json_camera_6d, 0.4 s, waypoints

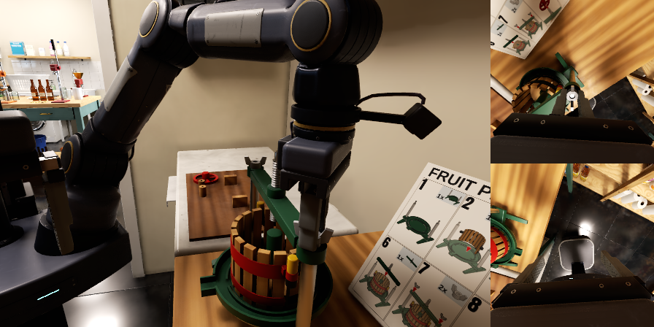R -220 84 229, -1 94 33, -76 21 -62, 110. L 81 84 336, -1 95 33, -50 28 -82, 20. Base. Camera 436, 1 -94 -33
{"right": {"position": [-0.220, 0.084, 0.229], "rotation": [0.653, 0.258, -0.712, -0.758, 0.205, -0.619], "gripper": 0.110}, "left": {"position": [0.081, 0.084, 0.336], "rotation": [0.863, 0.174, -0.474, -0.505, 0.276, -0.818], "gripper": 0.020}, "base": [0.000, 0.000, 0.000]}

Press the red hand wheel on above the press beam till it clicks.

{"right": {"position": [-0.220, 0.084, 0.229], "rotation": [0.653, 0.257, -0.713, -0.758, 0.206, -0.619], "gripper": 0.110}, "left": {"position": [0.081, 0.084, 0.336], "rotation": [0.859, 0.177, -0.481, -0.512, 0.274, -0.814], "gripper": 0.040}, "base": [0.000, 0.000, 0.000]}
